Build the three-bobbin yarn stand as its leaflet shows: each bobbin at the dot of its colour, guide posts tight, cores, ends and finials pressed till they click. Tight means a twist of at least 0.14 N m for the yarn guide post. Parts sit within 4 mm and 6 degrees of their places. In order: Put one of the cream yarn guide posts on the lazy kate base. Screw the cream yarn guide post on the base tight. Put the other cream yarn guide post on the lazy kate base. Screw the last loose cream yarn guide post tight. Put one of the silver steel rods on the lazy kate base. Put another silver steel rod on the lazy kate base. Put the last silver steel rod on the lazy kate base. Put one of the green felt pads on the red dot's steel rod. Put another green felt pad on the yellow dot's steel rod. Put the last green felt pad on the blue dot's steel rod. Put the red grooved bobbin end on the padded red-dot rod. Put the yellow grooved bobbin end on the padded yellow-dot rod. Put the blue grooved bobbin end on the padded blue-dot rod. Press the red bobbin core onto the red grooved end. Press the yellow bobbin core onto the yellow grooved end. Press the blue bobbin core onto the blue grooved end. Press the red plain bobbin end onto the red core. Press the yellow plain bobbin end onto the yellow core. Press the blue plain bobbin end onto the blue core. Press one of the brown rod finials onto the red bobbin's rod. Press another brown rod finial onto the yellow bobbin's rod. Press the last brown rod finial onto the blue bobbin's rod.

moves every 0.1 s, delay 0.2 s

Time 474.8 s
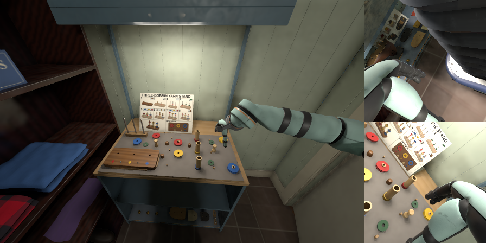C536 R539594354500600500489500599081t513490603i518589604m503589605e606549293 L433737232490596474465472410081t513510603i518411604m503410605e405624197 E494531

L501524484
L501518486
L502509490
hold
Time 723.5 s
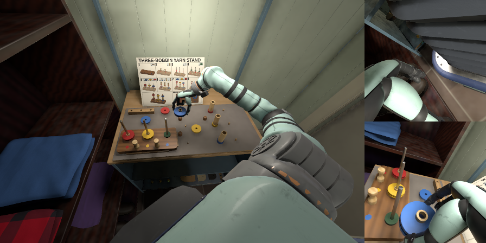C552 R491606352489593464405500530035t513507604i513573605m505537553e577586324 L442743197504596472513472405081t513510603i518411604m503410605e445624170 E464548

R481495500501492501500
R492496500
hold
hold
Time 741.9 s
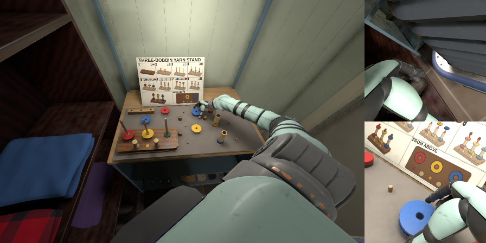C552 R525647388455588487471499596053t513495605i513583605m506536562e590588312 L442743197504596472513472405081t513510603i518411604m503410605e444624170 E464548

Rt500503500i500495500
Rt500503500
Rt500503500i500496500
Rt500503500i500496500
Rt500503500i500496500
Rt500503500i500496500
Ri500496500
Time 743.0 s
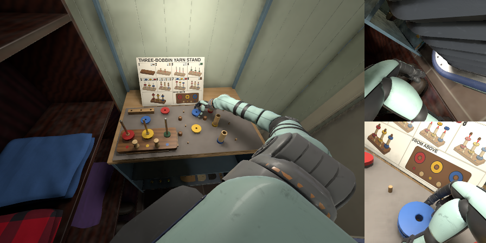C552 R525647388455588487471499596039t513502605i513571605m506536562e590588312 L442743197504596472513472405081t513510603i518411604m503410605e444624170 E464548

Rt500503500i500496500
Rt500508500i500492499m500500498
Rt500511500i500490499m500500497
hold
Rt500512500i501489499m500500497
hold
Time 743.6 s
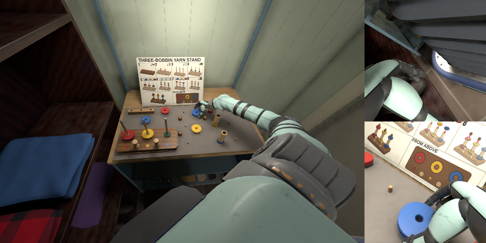C552 R525647388455588487471499596037t513503605i512569605m506536560e590588312 L442743197504596472513472405081t513510603i518411604m503410605e444624170 E464548

Rm500500497
R499496499
R499488499500499498500
R499481500501497496500m500500498
R499484500503494492500
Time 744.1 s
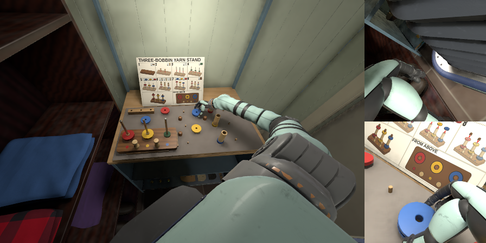C552 R525646388455589487471500596037t513504605i513569605m506536556e590587313 L442743197504596472513472405081t513510603i518411604m503410605e444624170 E464548

R497491499505491488500
R495495499506490486500m500501498
R496497500506490486500
R496497500506490487500
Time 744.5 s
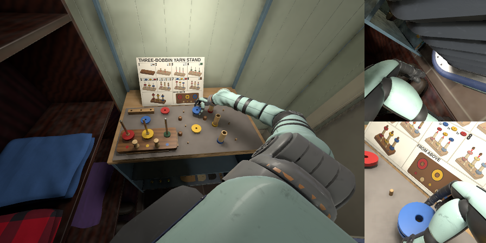C552 R524642388473596489459499591037t513504605i513569605m506537554e590582316 L442743197504596472513472405081t513510603i518411604m503410605e444624170 E464548

R496497499507490487500
R496497498508490487500
R495497498508490488500
R496498498509491488500
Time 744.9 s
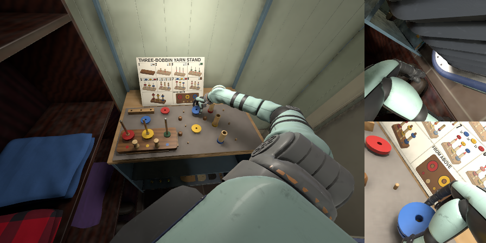C552 R524642388492600495447500585037t513504605i513569605m506537553e588581319 L442743197504596472513472405081t513510603i518411604m503410605e444624170 E464548

R496498498509490488500
R496498498509490489500
R497498498510490489500
R497498498511490489500
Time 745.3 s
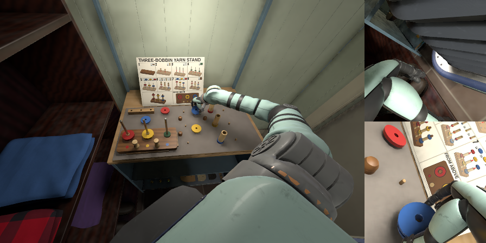C552 R523641388510599509434500576037t513504605i513569605m506537553e587581320 L442743197504596472513472405081t513510603i518411604m503410605e444624170 E464548

R497499497511491490500
R497499497511491490500
R497499498511490491500
R497499498512490491500
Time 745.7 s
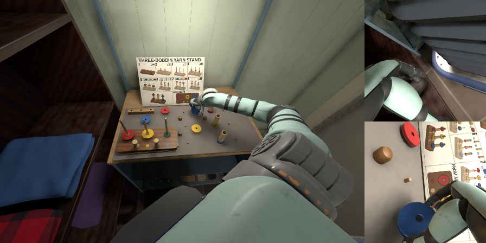C552 R522641388523593527424500565037t513504605i513569605m506537553e587582319 L442743197504596472513472405081t513510603i518411604m503410605e445624170 E464548

R498499498513490491500
R498499497513490492500
R498499497513490493500
R498499497513490493500
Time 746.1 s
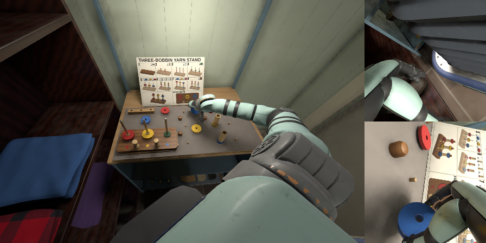C552 R521641388530581551414500551037t513504605i513569605m506537553e588585317 L442743197504596472513472405081t513510603i518411604m503410605e445624170 E464548

R498500498513490494500
R498500498514490494500
R499501498514491495500
R499502498513491496500
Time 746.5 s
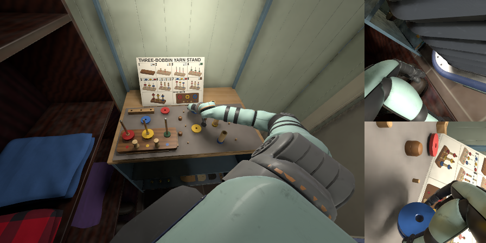C552 R520641388528568568408500538037t513504605i513569605m506537553e589588313 L442743197504596472513472405081t513510603i518411604m503410605e445624170 E464548

R499502499512492496500
R499501499508495498500
hold
hold
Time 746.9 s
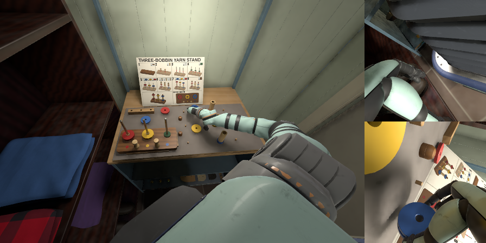C552 R520642388523552582404500526037t513504605i513569605m506537553e590593309 L442743197504596472513472405081t513510603i518411604m503410605e444624170 E464548

hold
R500500500499500500500
R499502500498500500500
R499503499
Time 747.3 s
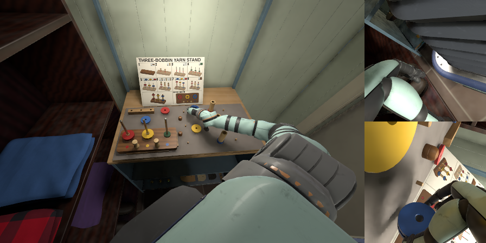C552 R520643388522552583403500526037t513504605i513569605m506537553e590593309 L442743197504596472513472405081t513510603i518411604m503410605e445624170 E464548

R500503499
R500501499
R499499497
R499498496
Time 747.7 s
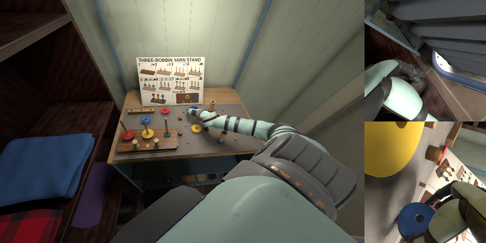C552 R520644388522553582403500526037t512504605i512569605m506537553e589594309 L442743197504596472513472405081t513510603i518411604m503410605e445624170 E464548

R499498495
R498499495
R498499494
R498499493499500500500
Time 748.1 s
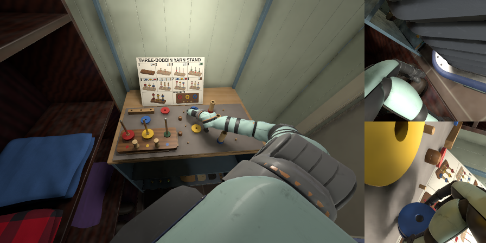C552 R519644386522553582403500526037t512504605i512569605m506537553e589594308 L442743197504596472513472405081t513510603i518411604m503410605e444624170 E464548

R498500494498500500500
hold
hold
hold
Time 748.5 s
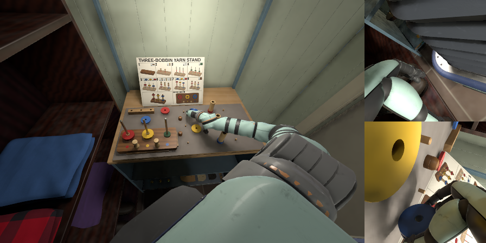C552 R519644385522554581403500526037t511504605i512569605m506537553e590594308 L442743197504596472513472405081t513510603i518411604m503410605e445624170 E464548

R499499497498500501500
R498498494497500501500
R498499494497500501500
R498500494497500501500
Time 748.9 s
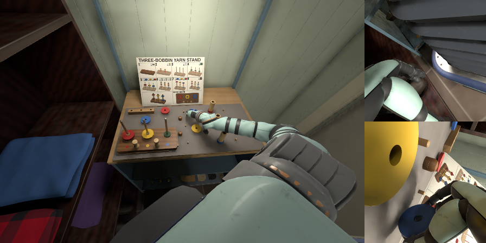C552 R518644383521556580403500526037t511504605i512569605m506537553e590593308 L442743197504596472513472405081t513510603i518411604m503410605e444624170 E464548

R498500493496500501500
R498501493495500501500
R498502494494500501500
R498502494494500501500
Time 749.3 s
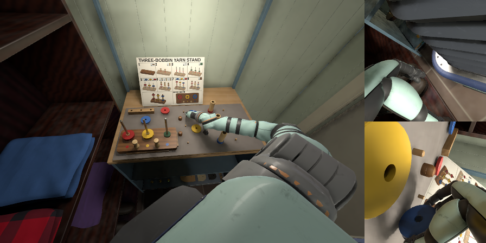C552 R517645380520561577403500526037t511503605i512569605m506538552e591592308 L442743197504596472513472405081t513510603i518411604m503410605e444624170 E464548

R498502495493500502500t504511500
R498502496493500502500t502510499i501490499
R499501496493500502500t501509499i501491499
R500498499500500500500t499501500i499500501m500499510
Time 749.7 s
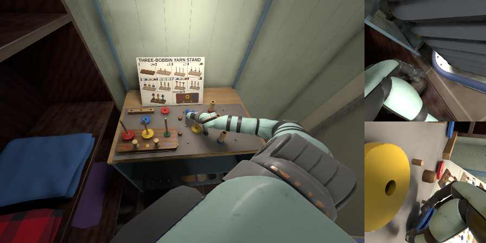C552 R517647378519569570403500526021t513514605i513558604m506538553e591589310 L442743197504596472513472405081t513510603i518411604m503410605e444624170 E464548

Rt499503500i499500501
Rt499503500i499500501
R499498500t500505500i500497500
Rt500505500i500496500
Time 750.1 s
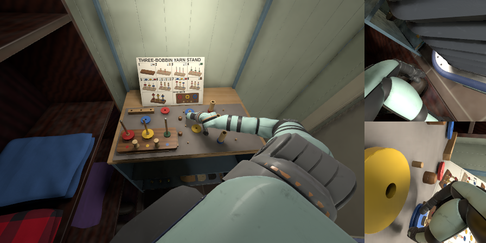C552 R517647378519569570403500526015t513519604i513556605m506536562e591589310 L442743197504596472513472405081t513510603i518411604m503410605e444624170 E464548

Rt500505500i500496500
R499500499497500501500t500504500i500496500
R499502497492500502500t500504500i501496500
R499503497489500503500t500504500i501496500
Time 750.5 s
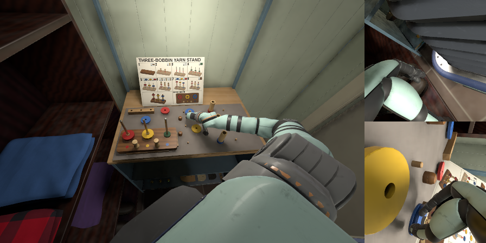C552 R517647378519570569403500526007t513524604i513551605m506536562e591589311 L442743197504596472513472405081t513510603i518411604m503410605e444624170 E464548

R498503497489500503500t500504500i501496500
R499502498492500502500t500504500i500496500
Rt500504500i500496500
R500499499499500500500t500504500i500496500
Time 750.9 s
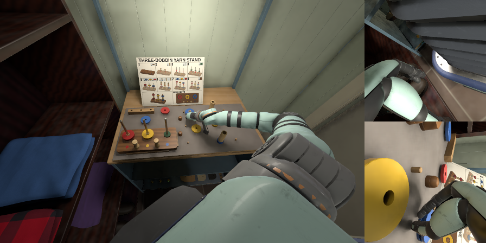C552 R516649376516580558403500526000t513529604i514546605m506536562e591584314 L442743197504596472513472405081t513510603i518411604m503410605e445624170 E464548

Rt500504500i501496500
Rt500501500i500499500
R500489501498501500500t500493500i499512500
R500475502497502501500t500486500i499519499
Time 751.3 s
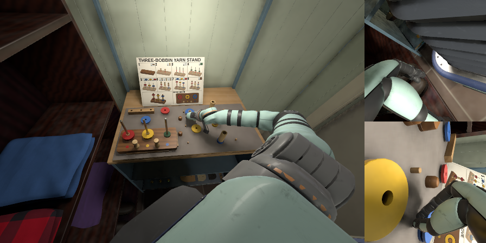C552 R516649376515581557403500526000t513533605i514544606m506536562e591583315 L442743197504596472513472405081t513510603i518411604m503410605e444624170 E464548

R501475505493505502500t500483500i499520499
R502484508489508503500t500482500i500517499
R502491510487509505500t500482500i500516500
R502494510487509505500t500482500i500516500
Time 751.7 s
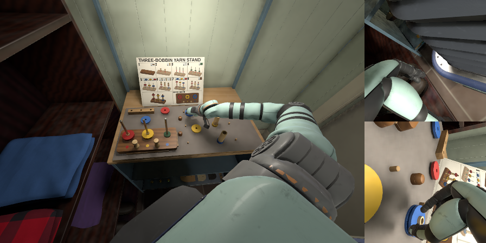C552 R517641378517587547406500533022t513516605i513565605m506537562e591575319 L442743197504596472513472405081t513510603i518411604m503410605e444624170 E464548

R502496510487510505500t500486500i500512500
R503496511487510506500
R503495510488510507500
R503495510488510507500
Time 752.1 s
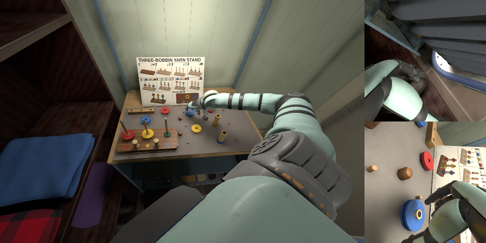C552 R518640383513596524413500549049t513497605i513581605m506537562e588570323 L442743197504596472513472405081t513510603i518411604m503410605e445624170 E464548

R504495510488509507500
R503495510489509508500
R503495509489510509500
R503495509489510509500
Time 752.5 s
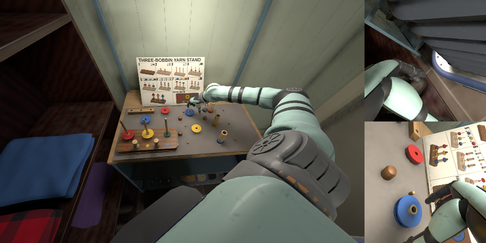C552 R519639387505600507420500560050t513497605i513581605m506537562e586568325 L442743197504596472513472405081t513510603i518411604m503410605e445624170 E464548

R504495509490509509500
R504495509490509510500
R504496509490510510500
R504496509491510510500
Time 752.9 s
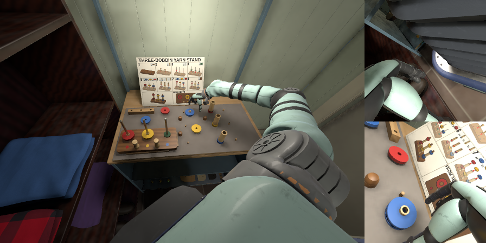C552 R521637391490599490429500571050t513497605i513581605m506537562e585569326 L442743197504596472513472405081t513510603i518411604m503410605e444624170 E464548

R504496509491510510500
R504496509492509510500
R502497505495506508500
R501498501
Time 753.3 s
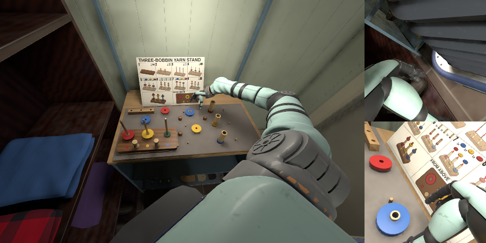C552 R522636395472594479441500580050t513497605i513581605m506537562e583573326 L442743197504596472513472405081t513510603i518411604m503410605e444624170 E464548

hold
hold
R491502493
R484507487500501499500
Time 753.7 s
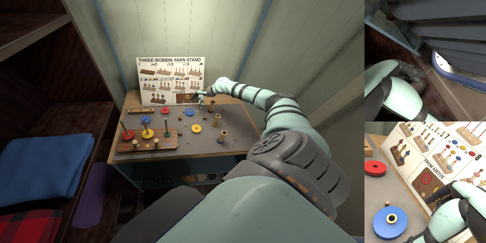C552 R522636395469593478442500582050t513497605i513581605m506537562e583574325 L442743197504596472513472405081t513510603i518411604m503410605e444624170 E464548

R482511485
R483513486
R489515491
R495516496
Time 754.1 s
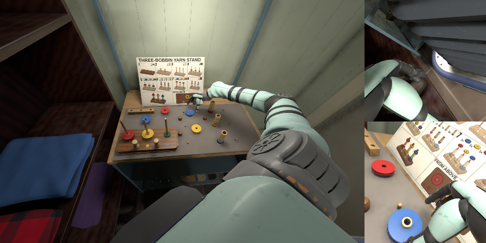C552 R515641390470593478443501582050t513497605i513581605m506537562e583576325 L442743197504596472513472405081t513510603i518411604m503410605e445624170 E464548

R499514498
R500510499
hold
R500500499
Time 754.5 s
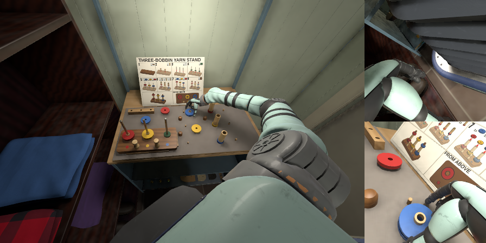C552 R514648389469593478443500582050t513497605i513581605m506537562e580580325 L442743197504596472513472405081t513510603i518411604m503410605e444624169 E464548

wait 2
Rt500502500i500497500
Rt500504500i500495500
Ri500495500
Rt500503500i500495500
Rt500503500i500495500
Rt500503500i500495500
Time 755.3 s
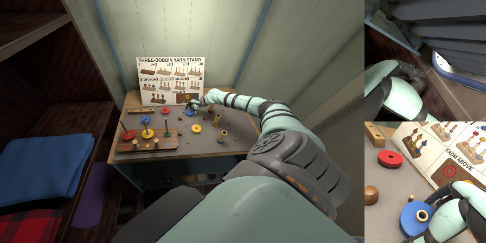C552 R514649389469593478443500582043t513501605i513575605m506537562e580580325 L442743197504596472513472405081t513510603i518411604m503410605e444624170 E464548

Rt500503500i500495500
Rt500503500i500495500
Rt500501500i500498500
Rt500505500i500494500m500500498
Rt500510500i500490499m500500497
hold
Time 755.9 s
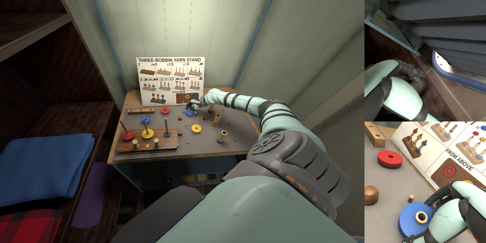C552 R514649389469593478443500582039t513503605i513571605m506537562e580580325 L442743197504596472513472405081t513510603i518411604m503410605e444624170 E464548

Rt500512500i501488499m500500497
Rm500500497
hold
Rm500500497
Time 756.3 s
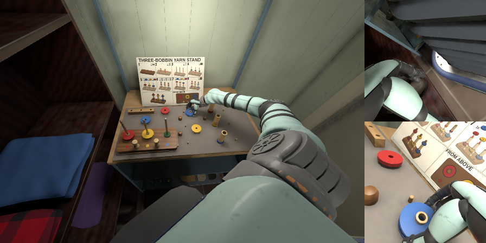C552 R514649389469593478443500582037t513504605i513569605m506537558e580580325 L442743197504596472513472405081t513510603i518411604m503410605e444624170 E464548

hold
R500497499
R500494499m500500498
R499490499
R498480497501499500500
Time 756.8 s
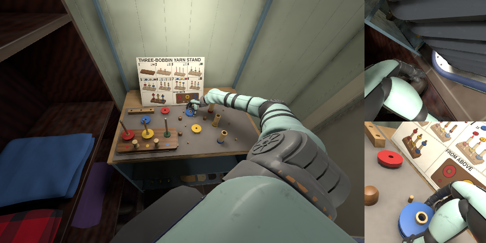C552 R514648389469593478443500582037t513504605i513569605m506537555e581580325 L442743197504596472513472405081t513510603i518411604m503410605e445624169 E464548

R494471493500496500500m500501499
R487467485500490500500e506479504
R479466476500485500500
R475467471500483500500
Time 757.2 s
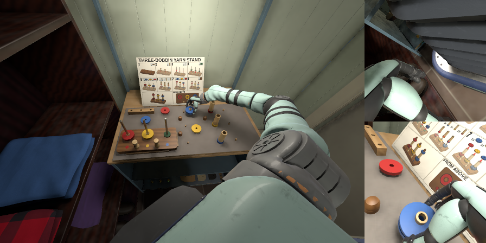C552 R512639387471593477439500580037t513504605i513569605m506537553e583573326 L442743197504596472513472405081t513510603i518411604m503410605e444624169 E464548

R473468470500481500500
R472469469499480500500
R472469469499481500500
R473469469499481500500
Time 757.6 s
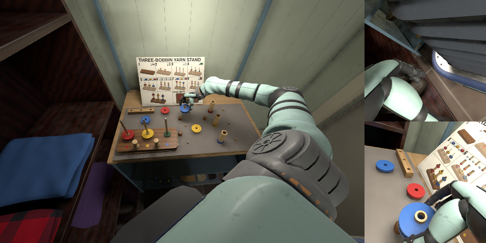C552 R501625374478593471421500561037t513504605i513569605m506538553e583567328 L442743197504596472513472405081t513510603i518411604m503410605e444624169 E464548

R473469469499481501500
R475471471500482501500
R477474474500484500500
R480479478499486500500
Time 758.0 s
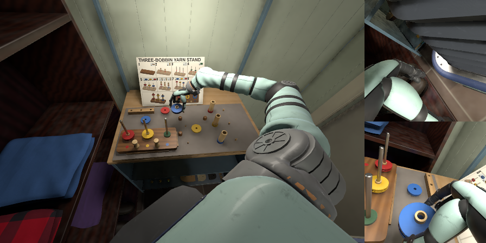C552 R490613361487593466407500536037t513504605i513569605m506538553e579564331 L442743197504596472513472405081t513510603i518411604m503410605e445624169 E464548

R485483483499489500500
R492489490
hold
hold
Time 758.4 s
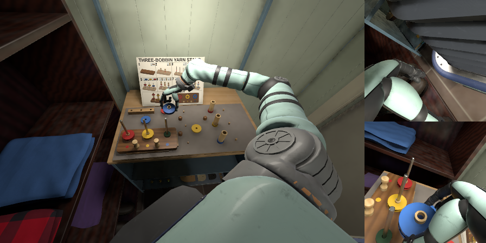C552 R483605353494593464402500518037t513504605i513569605m506538553e574564334 L442743197504596472513472405081t513510603i518411604m503410605e445624169 E464548

hold
hold
R497499489500499500500
R495500479
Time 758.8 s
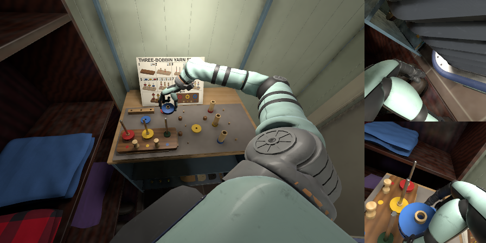C552 R483605353493593463402500518037t513504605i513569605m506538553e574564334 L442743197504596472513472405081t513510603i518411604m503410605e444624169 E464548

R495501478
R495501481
R497502486
R499503492
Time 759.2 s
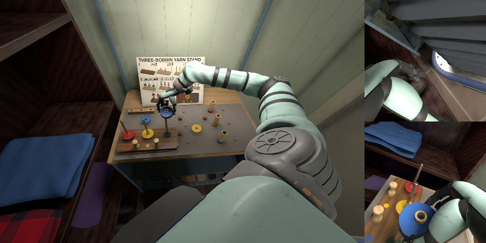C552 R481606345494593463402500518037t513504605i513569605m506538553e575564334 L442743197504596472513472405081t513510603i518411604m503410605e445624169 E464548

R499504496
R499505499
R500506499
R500506499
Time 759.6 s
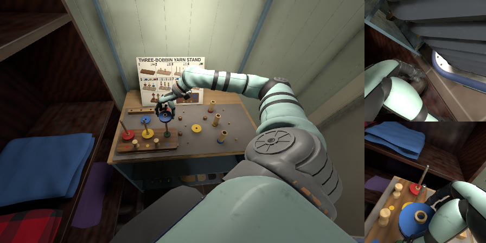C552 R480608342494593463402500518037t513504605i513569605m506538553e575565333 L442743197504596472513472405081t513510603i518411604m503410605e445624169 E464548

R500503499
R500500499
hold
hold
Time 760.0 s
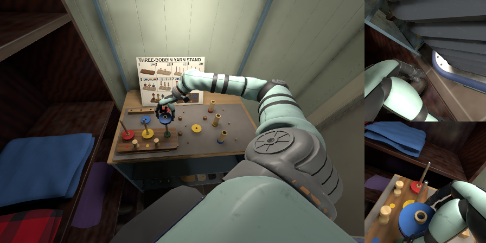C552 R480610342494593463402500518037t513504605i513569605m506538553e575566333 L442743197504596472513472405081t513510603i518411604m503410605e445624169 E464548

R500515499t502512500
R500533499
R500541499
R500542499
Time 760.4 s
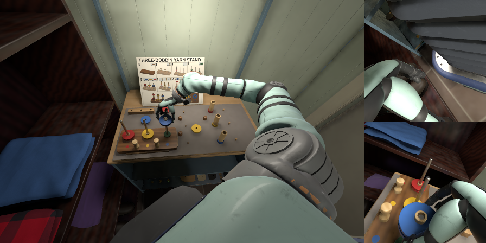C552 R480618342494593463402500517037t513504605i513569605m506538553e574571332 L442743197504596472513472405081t513510603i518411604m503410605e445624169 E464548

R500537499
R500531499
R500523498
R500516499t499512500
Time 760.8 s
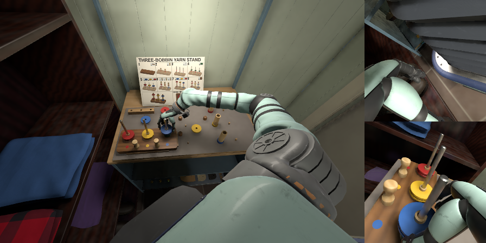C552 R480635342494593463401500517037t514504605i513569605m506538553e572581330 L442743197504596472513472405081t513510603i518411604m503410605e445624169 E464548

R500507499
R500500499
hold
hold
